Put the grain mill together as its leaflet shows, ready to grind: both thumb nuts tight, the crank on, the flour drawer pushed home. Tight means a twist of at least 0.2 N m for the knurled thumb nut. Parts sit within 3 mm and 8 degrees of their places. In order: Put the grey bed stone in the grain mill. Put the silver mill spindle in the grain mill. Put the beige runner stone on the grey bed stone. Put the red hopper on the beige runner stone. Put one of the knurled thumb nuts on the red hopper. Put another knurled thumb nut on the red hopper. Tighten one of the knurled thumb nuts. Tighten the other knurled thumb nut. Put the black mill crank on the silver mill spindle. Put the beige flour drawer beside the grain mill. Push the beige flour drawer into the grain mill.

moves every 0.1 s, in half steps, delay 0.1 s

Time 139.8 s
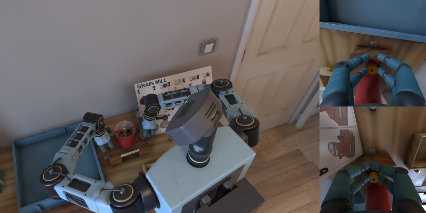C551 R484793449486599497523500403000t519491625i519502622m481519630r481484629e567726456 L437792430512599507452500588012t519516630i519488628m481481631r481518630e414724353

Rt500487505i500517507m500495499r500502500 Lt500477486i500532476m500544469r500458470
R502500499500512500500i500516506m500496499r500501500 L503500501500512500500t500486492i500520486m500540474r500462475
R502500496500526500500t500506497i500493496m500477490r500519491 L500498504500526500500t500493496i500511493m500533482r500469483
R501500495500528500500t500522489i500471482m500461477r500535479 L500498504500528500500t500499500i500503499m500524489r500477490
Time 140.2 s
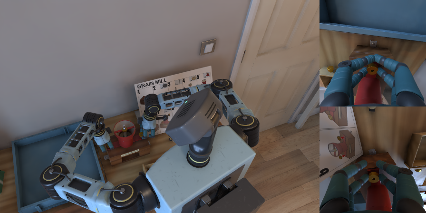C551 R484792449486599497520500402020t519480630i519516628m481521631r481483630e567726456 L437792431512599506455500590000t519508626i519498623m481482631r481516630e414724353

R502500496t500526486i500466477m500457471r500539473 Lt500505502i500495503m500515494r500487495
Rt500516491i500478485m500458472 Lt500511504i500486506m500505498r500497499
Rt500510495i500487492m500462477r500534478 Li500486505
Rt500504498i500495497m500469484r500527485 Lt500499500i500501500m500516494r500486495
